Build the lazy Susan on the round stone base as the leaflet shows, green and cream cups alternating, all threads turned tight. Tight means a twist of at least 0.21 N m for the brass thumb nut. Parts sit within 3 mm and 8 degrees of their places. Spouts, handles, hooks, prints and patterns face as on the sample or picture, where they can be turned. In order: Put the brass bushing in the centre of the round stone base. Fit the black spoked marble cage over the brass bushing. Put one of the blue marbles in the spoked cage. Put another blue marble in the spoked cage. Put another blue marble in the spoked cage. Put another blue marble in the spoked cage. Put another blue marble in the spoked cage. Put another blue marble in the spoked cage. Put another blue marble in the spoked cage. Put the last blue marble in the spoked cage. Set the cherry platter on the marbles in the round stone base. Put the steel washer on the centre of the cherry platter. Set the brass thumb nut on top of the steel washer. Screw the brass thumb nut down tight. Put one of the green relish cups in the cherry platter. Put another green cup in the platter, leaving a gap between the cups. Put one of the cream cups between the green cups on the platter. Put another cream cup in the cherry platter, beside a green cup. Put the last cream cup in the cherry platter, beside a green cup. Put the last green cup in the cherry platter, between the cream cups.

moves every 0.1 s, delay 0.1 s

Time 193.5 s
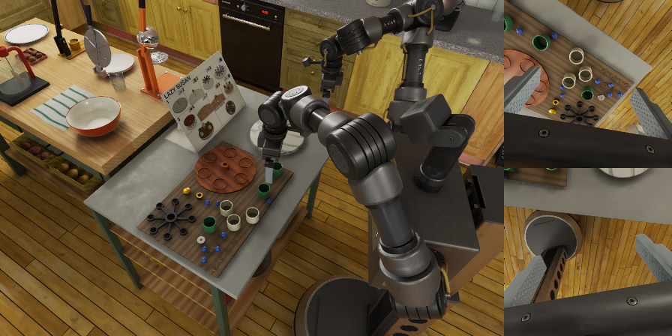C548 R563699505500600500521500598110e627622517 L514699426500600500479500402110e548616365

hold
R500498500 L500498500
R500493500e500493500 L500493500e500493500
R500485500e500485500 L500486499e500485500
R500478499e500478500 L500478499e500478500
R501473499e501476498 L500473499e501476500
R500471499e501474497 L500471500e502475500
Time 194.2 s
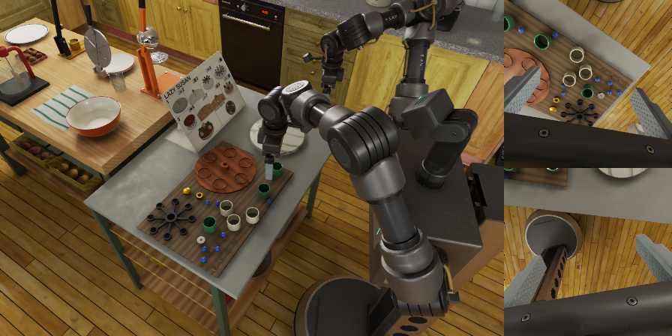C548 R563694505500600500521500598110e627618516 L513694426500600500479500402110e549612365

R500474500e500475499 L501474500e501476500
R500476500e500476500 L500476500e500476500
R500477500e500477501 L500477500e500476500
R500476500e500476500 L499476500e500476500
R500476499e500476500 L500476499e500476500
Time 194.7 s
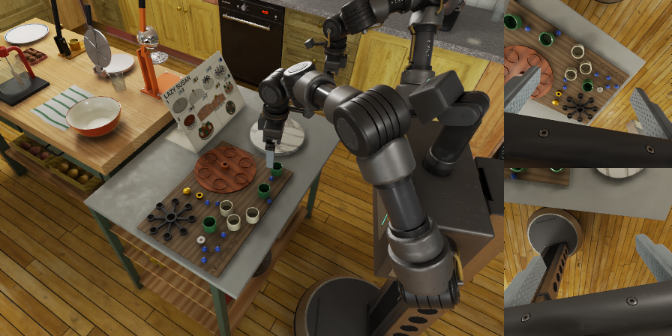C548 R563681505500600500521500598110e627605516 L513681426500600500479500402110e549600365

R500476499e500476500 L500476499e500477500
R500477499e500477500 L501477499e500477500
R500478500e500477500 L500477500e500477500
R500478500e500477501 L500478500e499477500
R500480500e499479503 L500481500e498478501
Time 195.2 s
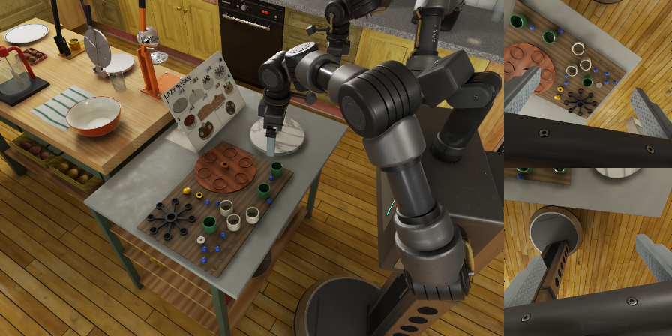C548 R563670505500600500521500598110e627594516 L514670426500600500479500402110e549588365

R500486500e499483504 L500487500e497482501
L500494500
hold
hold
hold
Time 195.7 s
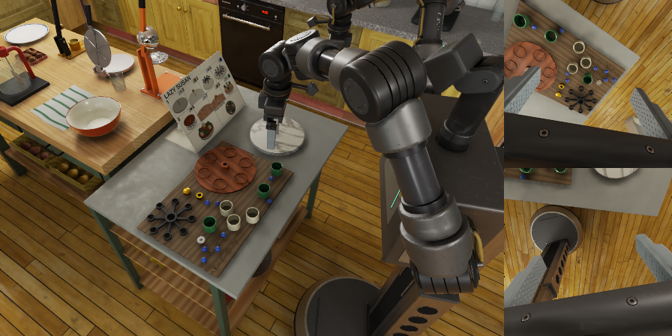C548 R563664505500600500521500598110e627587517 L514664426500600500479500402110e548581365

hold
hold
B500500498
B500500493
B500500486
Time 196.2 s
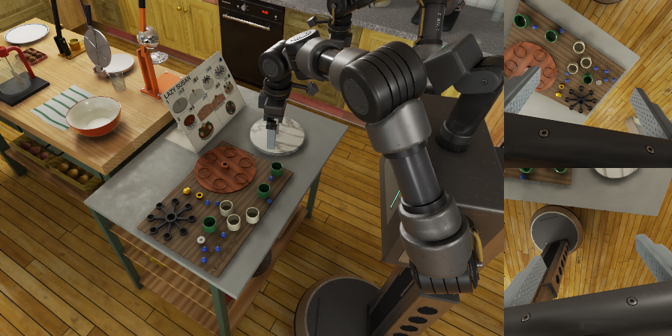C548 R564664505500600500521500598110e627587517 L514664427500600500479500402110e548581365

B500500479
R502500501 B500500472
B500500465
L501499501 B500500459
R501499500 B500500453
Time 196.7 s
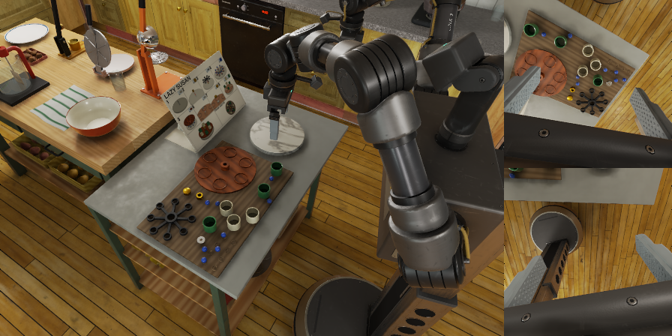C548 R575664510500600500531500595110e637587516 L518664437500600500470500405110e547581371

B500500447
B500500441
L501500500 B500500436
B500500432
B500500427
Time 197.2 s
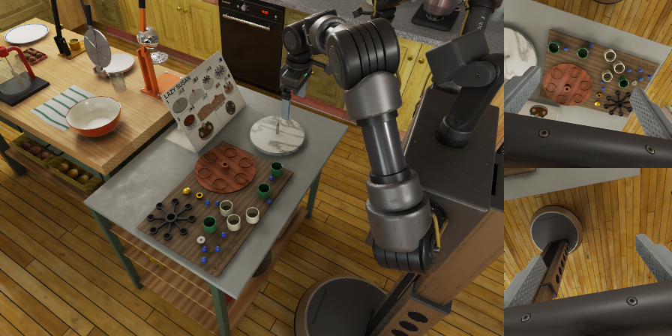C548 R602664517500600500549500587110e663587510 L530664457500600500451500413110e545581386

R501500499 B500500423
B500500420
L501499500 B500500417
B500500414
B500500414
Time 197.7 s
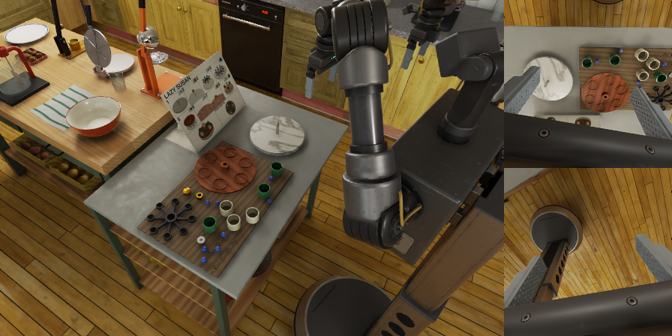C548 R640664517500600500572500569110e695588493 L554664480500600500428500431110e548581407

B500500412
B500500410
B500500410
B500500411
B500500413
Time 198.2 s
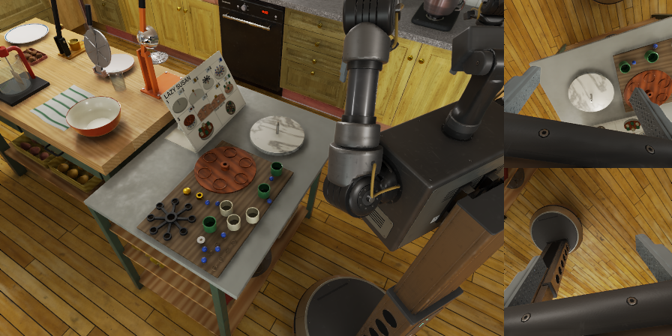C548 R680664504500600500590500543110e725588464 L587664496500600500410500457110e558582428

B500500414
L499500499 B500500416
B500500419
B500500422
B500500426
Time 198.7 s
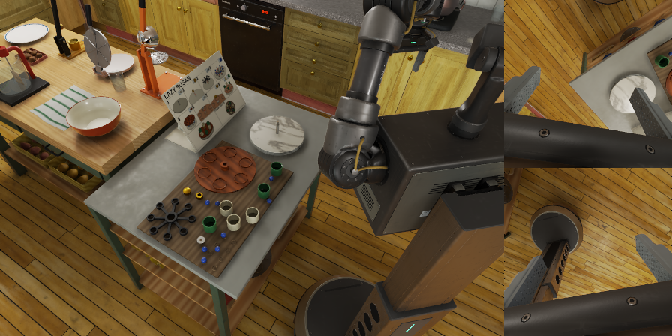C548 R712664481500600500599500514110e744588429 L621664500500600500401500485110e574581445

B500500430
B500500436
B500500440
B500500446
R499499501 B500500451
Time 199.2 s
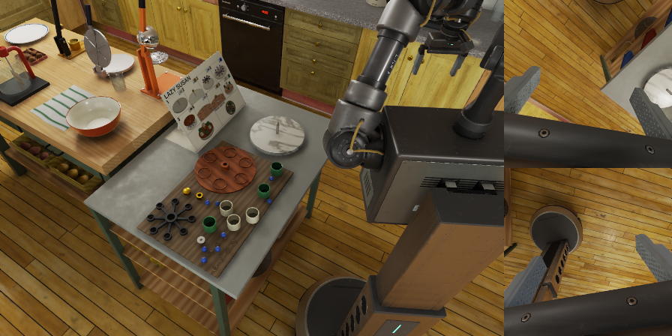C548 R732664456500600500600500491110e751588398 L648664497500600500400500509110e590581455

B500500458
L498500500 B500500464
B500500471
B500500478
R498500501 B500500485
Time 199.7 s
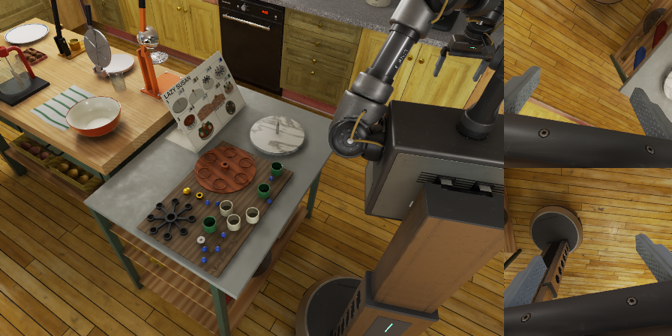C548 R741664441500600500597500477110e751587379 L663664492500600500403500523110e600581458

L498500501 B500500491
B502500497
L499500501 B509500500
B520500501
B531500501
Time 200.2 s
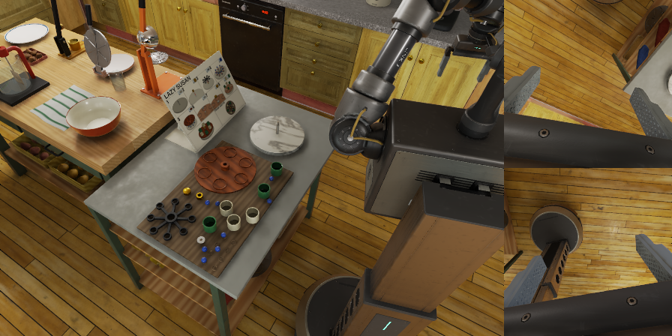C548 R742664440500600500597500475110e751587376 L665664492500600500403500525110e602581460

B540500501
B549500500
R501501504 B557500500
B563500500
B567500500
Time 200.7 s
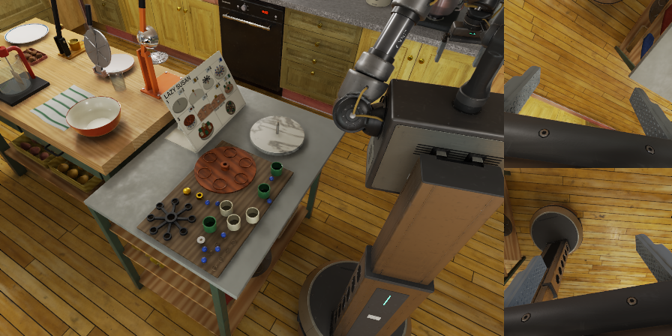C548 R748664464500600500597500475110e756587397 L671664517500600500403500525110e607581481

B570500500
B571500500
B571500500
B568500500
B566500500
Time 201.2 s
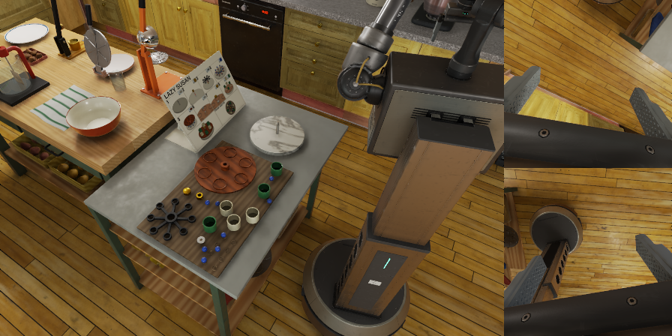C548 R757664500500600500597500475110e765587432 L680664552500600500403500525110e616581516

B559500500
B552500500
B544500500
B535500500
B525500500
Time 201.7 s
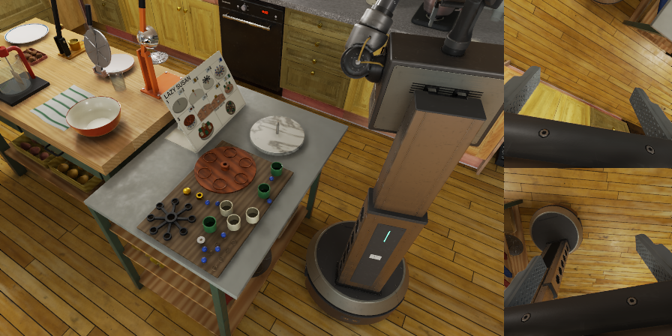C548 R764664527500600500597500475110e772587461 L687664580500600499403500525110e624581545

B514500500
B504500501
B500500507
B499500517
B500500527
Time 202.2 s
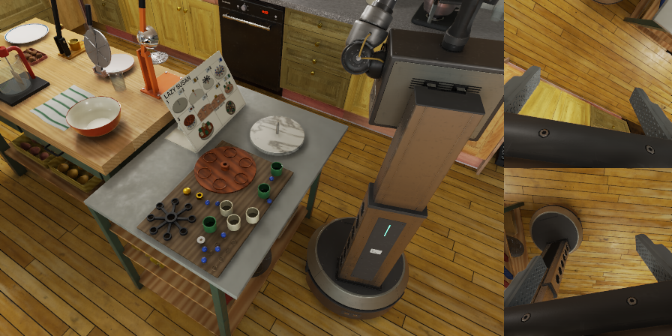C548 R764664532500600500597500476110e774587468 L687664584500600500403500524110e625581551

R499500504 B500500537
L498501505 B500500545
R498500503 B500500554
R498499500 B500500560
B500500568
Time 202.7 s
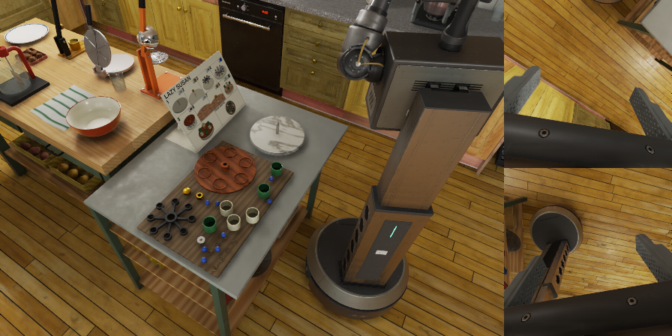C548 R755664551500600500600500491110e774587486 L670664590500600500400500508110e615581548

B500500574
B500500578
B500500580
R499500501 B500500583
L499500499 B500500586
